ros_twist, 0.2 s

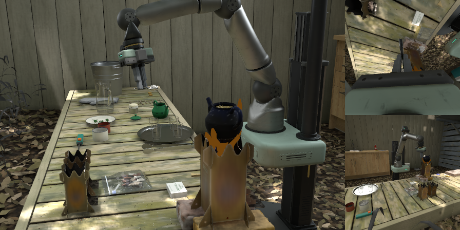R 555 154 432, -13 27 -95, -90 -44 0, 6. Base. Camera 664 1379 679, -16 -95 -28, -98 18 -2

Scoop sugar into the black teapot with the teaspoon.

twist: {linear: {x: -0.127, y: 0.189, z: 0.061}, angular: {x: -0.01, y: -0.02, z: 0.41}}
gripper: {position: 0.000}
cmd_vel: {linear: {x: 0.000, y: 0.000}, angular: {z: 0.00}}
